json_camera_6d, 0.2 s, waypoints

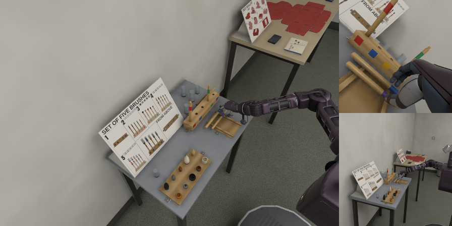R 302 2 1270, -20 42 88, -77 -63 13, 23, tips 13 21 105, 20 57 105, 5 57 105, -8 34 55, -18 33 50. Base. Camera 1058, -7 -63 -77
{"arm": {"position": [0.302, 0.002, 1.270], "rotation": [-0.610, 0.652, -0.451, -0.767, -0.628, 0.129], "gripper": 0.023, "thumb": [0.013, 0.021, 0.105], "index": [0.020, 0.057, 0.105], "middle": [0.005, 0.057, 0.105], "ring": [-0.008, 0.034, 0.055], "little": [-0.018, 0.033, 0.050]}, "base": [0.000, 0.000, 0.000]}

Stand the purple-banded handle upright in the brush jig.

{"arm": {"position": [0.303, 0.003, 1.273], "rotation": [-0.617, 0.637, -0.462, -0.760, -0.635, 0.139], "gripper": 0.023, "thumb": [0.013, 0.022, 0.105], "index": [0.021, 0.057, 0.106], "middle": [0.006, 0.057, 0.106], "ring": [-0.008, 0.034, 0.055], "little": [-0.018, 0.033, 0.049]}, "base": [0.000, 0.000, 0.000]}
